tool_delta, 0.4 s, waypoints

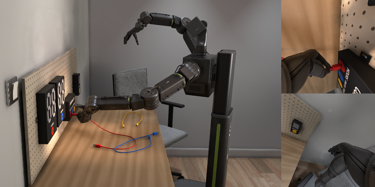R -60 204 2252, 0 100 0, -92 0 38, 81, tips 13 -10 103, 18 89 104, 3 90 105, -11 90 102, -24 88 86. L -341 567 1730, -59 5 80, -5 -100 3, 0, tips 7 -41 101, 15 -40 104, 6 -36 56, -8 -34 51, -18 -34 46. Base. Camera 654, 1 24 97, 100 -3 0

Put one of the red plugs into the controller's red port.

R501500500 L512504506499501500500t508478487i507528482m500499497r500499498l500499497
